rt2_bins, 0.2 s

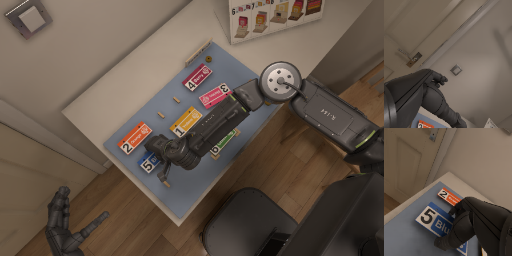R 547 99 32, 0 16 -99, 100 0 0, 33, tips 12 6 105, 12 67 105, 5 36 60, -8 34 53, -18 33 48. L 506 291 340, 25 -97 1, -97 -25 1, 81, tips 13 10 103, 18 -89 104, 3 -89 105, -11 -90 102, -24 -88 86. Camera 342 179 868, 20 -26 -94, -74 -67 3

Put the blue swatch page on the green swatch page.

0 122 118 146 128 128 128 199 128 128 128 128 128 128 128 128 128 128 128 127 128 129 127 128 128 128 128 128 128 0 128 128 128 128 128 128 128 128 128 128 128 128 128 128 128
